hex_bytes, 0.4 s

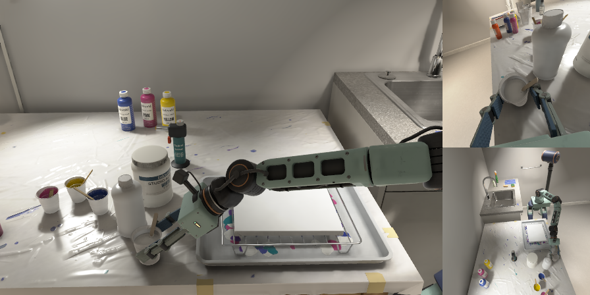R -165 603 633, -76 65 4, 6 1 100, 59. Camera 652, 0 49 87, 100 1 0

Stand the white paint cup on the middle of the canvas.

88580B77880080080098E
